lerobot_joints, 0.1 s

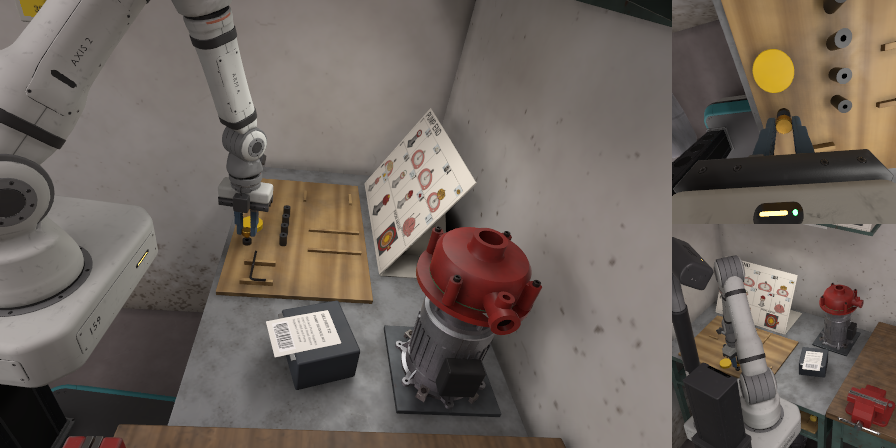R joints -53 37 127 1 16 -36, 308 326 53, 0 0 -100, 100 -4 0, 22. Torso joints 476. Base. Camera 507 -429 637, 1 82 -58, 99 7 11
{"j1.pos": -52.6, "j2.pos": 37.1, "j3.pos": 127.0, "j4.pos": 0.6, "j5.pos": 15.8, "j6.pos": -35.7, "grip.pos": 20, "t1.pos": 475.7, "forward.pos": 0.0, "left.pos": 0.0, "turn_left.pos": 0.0}

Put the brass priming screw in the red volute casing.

{"j1.pos": -49.8, "j2.pos": 31.5, "j3.pos": 127.5, "j4.pos": 0.5, "j5.pos": 20.9, "j6.pos": -40.9, "grip.pos": 0, "t1.pos": 475.7, "forward.pos": 0.0, "left.pos": 0.0, "turn_left.pos": 0.0}
